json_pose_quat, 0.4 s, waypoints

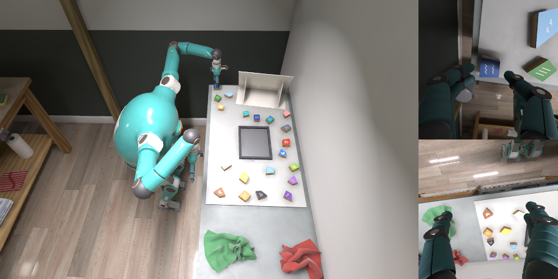R 333 -341 260, 0 0 -100, 0 100 0, 126, tips 0 -75 146, 12 74 147, -12 74 147. L 345 490 68, 1 1 -100, 19 -98 -1, 52, tips 0 37 146, 12 -32 147, -12 -32 147. Base. Camera 517 -1022 1412, -9 59 -80, 99 13 -2
{"right": {"position": [0.333, -0.341, 0.260], "rotation": [0.002, 0.000, -1.000, 0.000], "gripper": 0.126, "thumb": [0.000, -0.075, 0.146], "index": [0.012, 0.074, 0.147], "middle": [-0.012, 0.074, 0.147]}, "left": {"position": [0.345, 0.490, 0.068], "rotation": [0.003, -0.995, -0.095, -0.003], "gripper": 0.052, "thumb": [0.000, 0.037, 0.146], "index": [0.012, -0.032, 0.147], "middle": [-0.012, -0.032, 0.147]}, "base": [0.000, 0.000, 0.000]}

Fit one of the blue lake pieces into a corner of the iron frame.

{"left": {"position": [0.343, 0.487, 0.065], "rotation": [0.000, -0.997, -0.073, 0.000], "gripper": 0.054, "thumb": [0.000, 0.036, 0.146], "index": [0.012, -0.035, 0.147], "middle": [-0.012, -0.035, 0.147]}}
